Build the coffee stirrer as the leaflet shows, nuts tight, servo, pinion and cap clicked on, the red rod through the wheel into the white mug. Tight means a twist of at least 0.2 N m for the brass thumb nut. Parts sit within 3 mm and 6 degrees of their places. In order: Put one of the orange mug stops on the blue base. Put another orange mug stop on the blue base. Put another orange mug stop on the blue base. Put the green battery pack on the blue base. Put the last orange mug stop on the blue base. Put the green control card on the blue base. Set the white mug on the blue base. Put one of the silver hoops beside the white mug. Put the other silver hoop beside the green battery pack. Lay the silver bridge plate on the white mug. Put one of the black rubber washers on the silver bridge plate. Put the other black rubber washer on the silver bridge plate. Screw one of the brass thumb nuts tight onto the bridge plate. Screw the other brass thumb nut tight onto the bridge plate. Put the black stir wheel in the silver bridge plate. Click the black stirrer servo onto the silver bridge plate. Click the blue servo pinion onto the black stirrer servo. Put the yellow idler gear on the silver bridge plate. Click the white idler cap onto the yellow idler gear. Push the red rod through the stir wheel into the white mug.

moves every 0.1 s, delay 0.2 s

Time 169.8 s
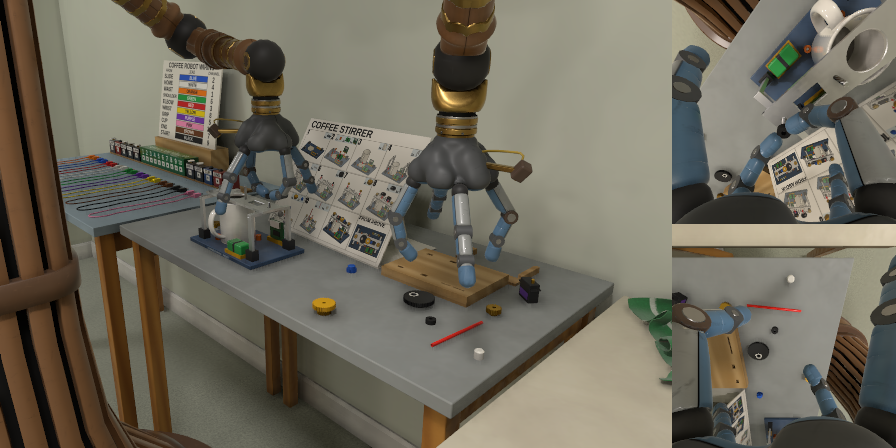C518 R547579453500600500400500500101t500433679i643500660m500553679r354500658e525434383 L467582535500600500430500571014t500516662i621500674m500483662r379500675e405498619

Rt500513500m500489489
Rt500513498m500488489
Rt500513492m500488492
Rt500512488m500489496
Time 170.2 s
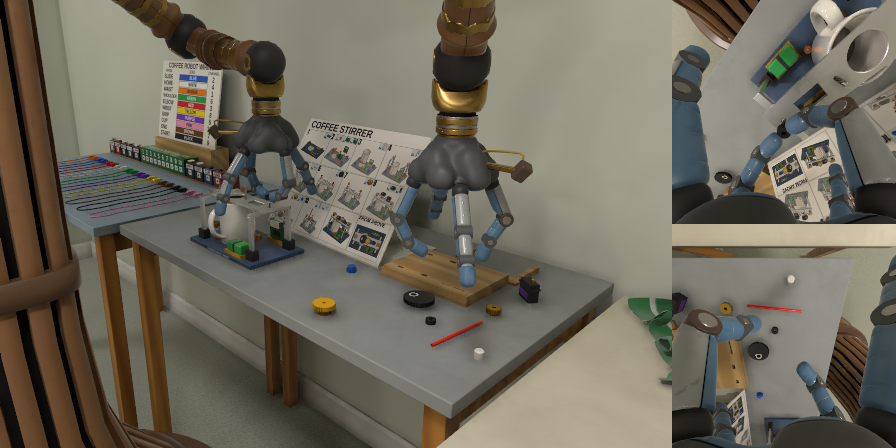C518 R547579453500600500400500500068t500450679i643500660m500537669r354500658e525434383 L467582535500600500430500571014t500516662i621500674m500483662r379500675e405498619

Rt500512487
Rt500512492
Rt500508496
Rt500505499
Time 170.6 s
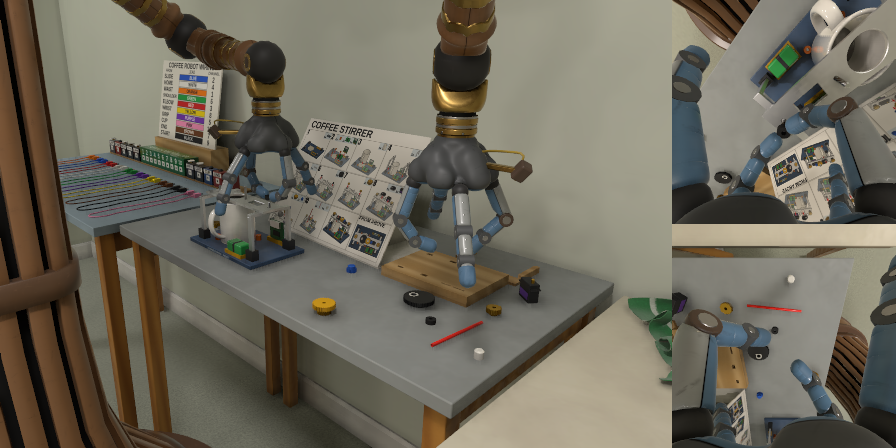C518 R547579453500600500400500500040t500467665i643500660m500526663r354500658e525434383 L467582535500600500430500571014t500516662i621500674m500483662r379500675e405498619

Rt500504500
Rt500494502i502500498m500496498
Rt500495501i504500497m500500499
Rt500503499m500501500
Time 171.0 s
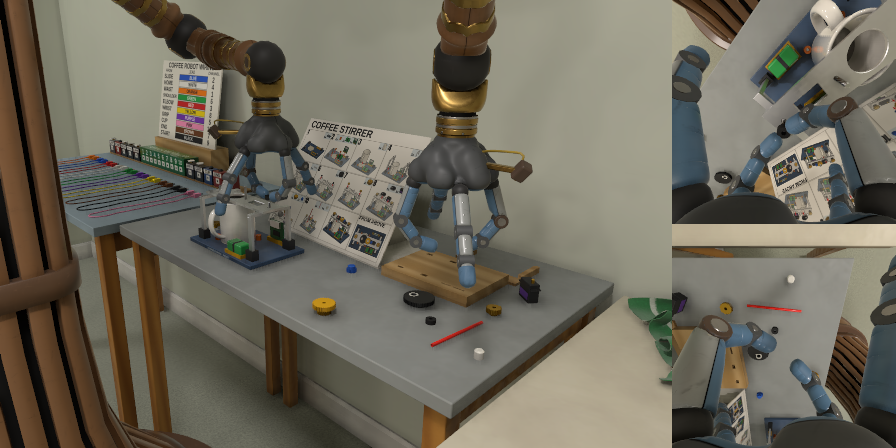C518 R547579453500600500400500500031t500474663i643500660m500525663r354500658e525434383 L467582535500600500430500571014t500516662i621500674m500483662r379500675e405498619

Ri502500498 L499502500
Rt500505499 L499505499
L499505499
L499505500
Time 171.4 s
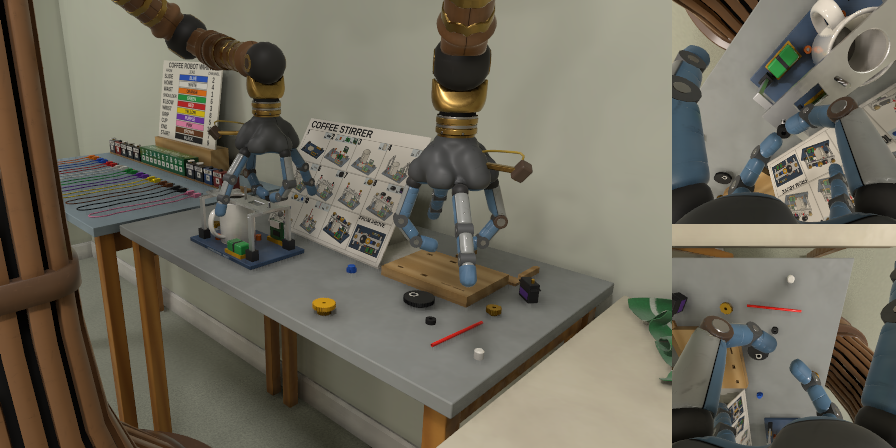C518 R547579453500600500400500500030t500475663i646500657m500525662r354500658e525434383 L467583535500600500430500571014t500516662i621500674m500483662r379500675e405499618

L498505501
L498505500
L499504500
L499504500
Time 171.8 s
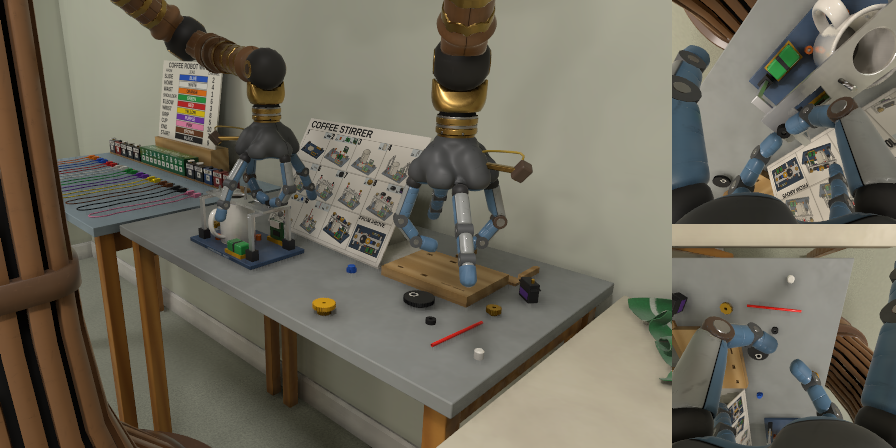C518 R547579453500600500400500500030t500475663i646500658m500525663r354500658e525434383 L467585535500600500430500571014t500516662i621500674m500483662r379500675e405500618

L499503500
hold
hold
R498503501500510500500 Lt500499500m499502499
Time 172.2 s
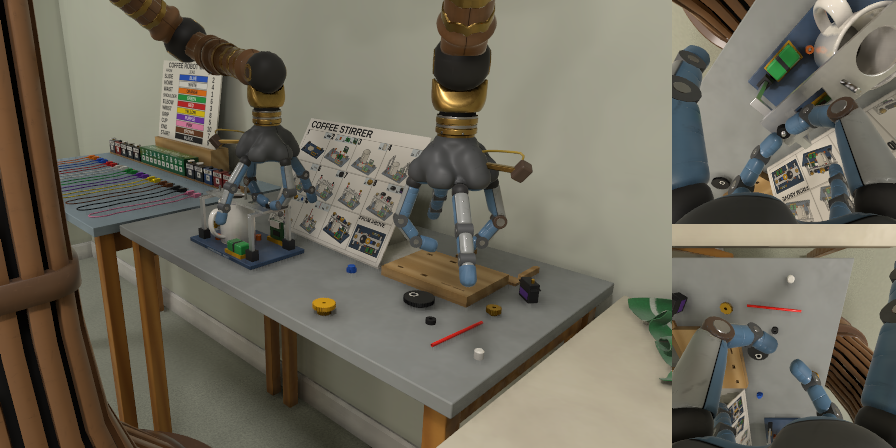C518 R547579453500600500400500500030t500475663i646500658m500525663r354500658e525434383 L467587535500600500430500571014t500516661i621500674m500483661r379500675e405501617

R498508503500522500500 L498500500t500499500m500501500
R497512505500531500500 Lt500501500m500499500
R497515506500538500500 Lt500502500m500498500
R497516508500542499500 Lt500503500m500497500
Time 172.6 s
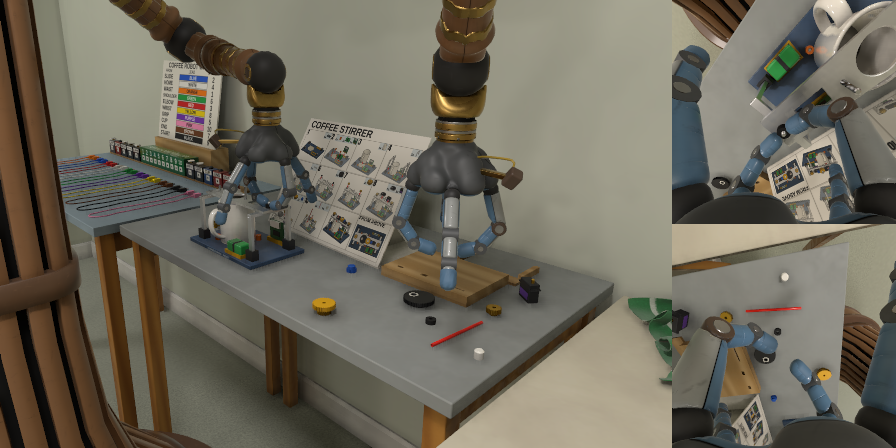C518 R547581454500600500403500523030t500475663i646500658m500525663r354500658e525438381 L467587535500600500430500571014t500516662i621500674m500483662r379500675e405501617

R496517508500543499500 L499498500t500503500m500497500
R497517507500543499500 L498487501t500507501i508500496m500495501r492500495
R497516507500543500500e490537498 L495476504i514500492r484500490
R496516508500543500500 L486473517i516500490m500497501r482500488
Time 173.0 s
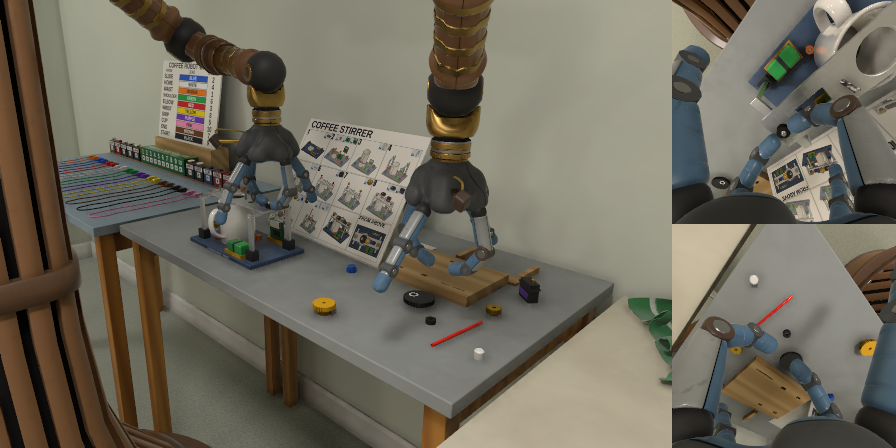C518 R546589457500600500437500577030t500475663i646500658m500525663r355500658e521454378 L467586535500600500430500571021t500520661i621500674m500480662r379500674e405501617

R497517507499543499500 L476477530t500501501i515500490r486500490e476482526
R496516508499542499500 L469481538i511500491r491500493e467480530
R496516508500542499500 L468484541i507500494m500499500r494500495
R497516507500542499500 L468486541
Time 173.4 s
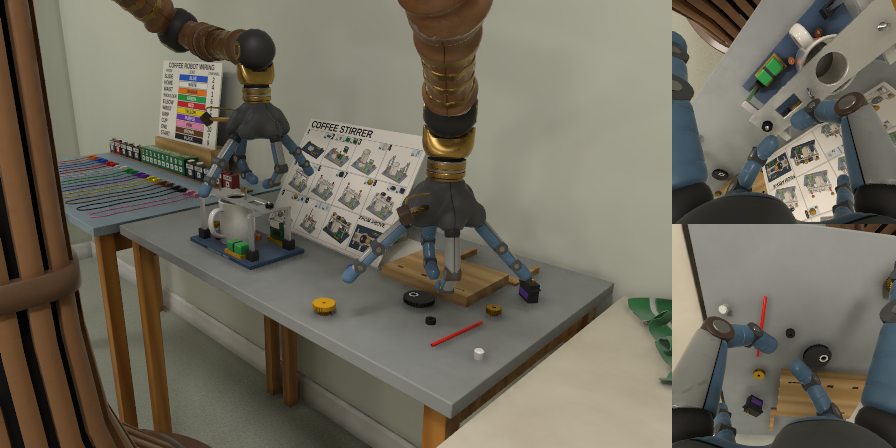C518 R545597460499600500499500600030t500475663i646500658m500525663r355500658e515471376 L460575544501600500430501571029t500525663i640500662m500476663r359500662e398495625

R497516506500539499500 L468486540i502500498r498500498
R498515505500530500500 L468486540
R498512503500519500500 L468486541i501500499e454474520
R498507501500509499500 L468486541e453472517
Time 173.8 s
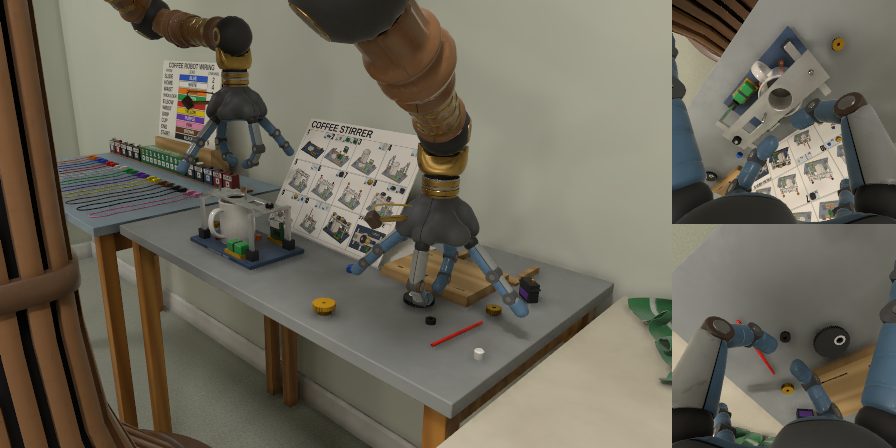C518 R544605463499600500557500582030t500475663i646500658m500525663r355500658e506489377 L446569562501600499430501571030t500525663i645500658m500475663r355500658e378487637

L468486540e451473513
L466486540e449472510
L465486538
L464486537
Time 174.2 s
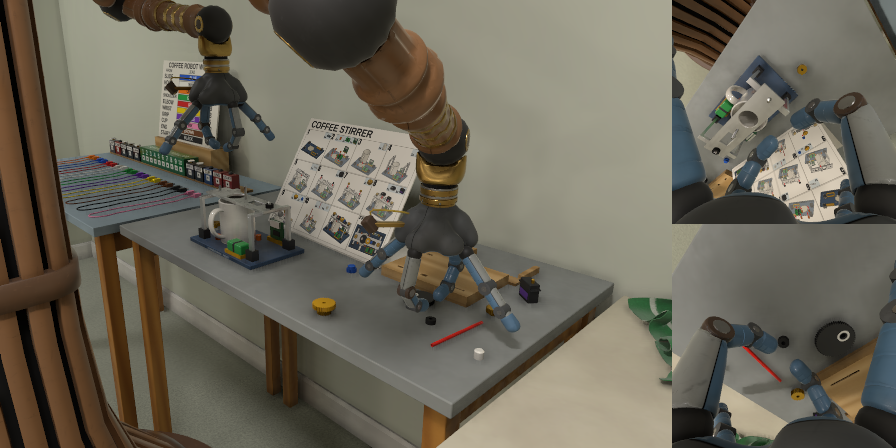C518 R544607464499600500567500574030t500475663i646500658m500525663r355500658e503494378 L432562580501600499430501571030t500525663i646500657m500475663r354500658e355475645

L463486535
L461486533
L460486532
L459485530
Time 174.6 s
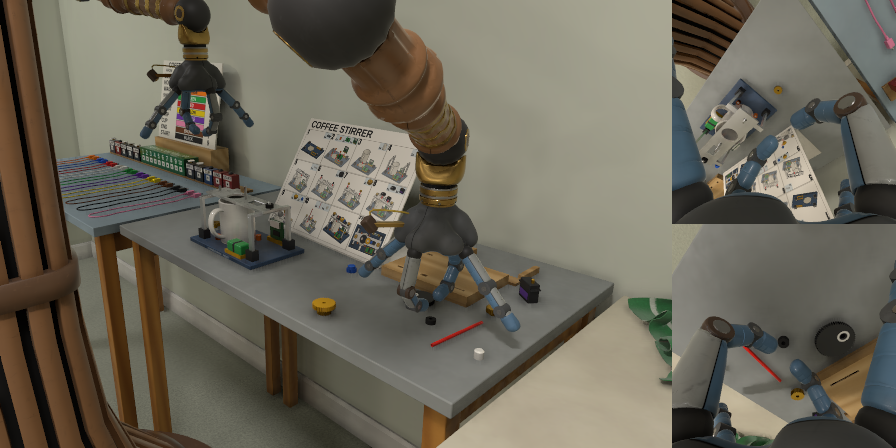C518 R544607464500600500567500575030t500475663i646500658m500525663r355500658e503494378 L416556596500600499430501571030t500525663i646500657m500475663r354500658e330463645

L458485529e449468483
L456486527e450468479
L455486525e451469476
R500499500 L455486523e454469472
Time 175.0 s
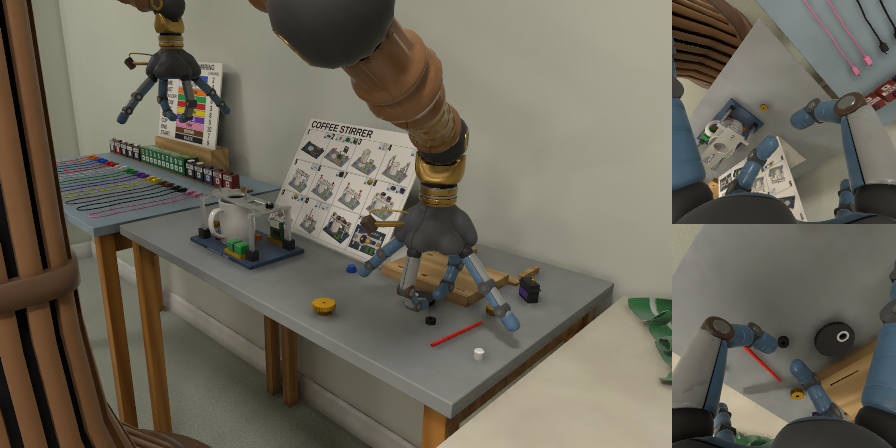C518 R544607464500600500567500575030t500475663i646500658m500525663r355500658e503494378 L397550609500600500430500571030t500525663i646500657m500475663r354500658e305449639

L455486524
L454486524
L454486523
L455486523
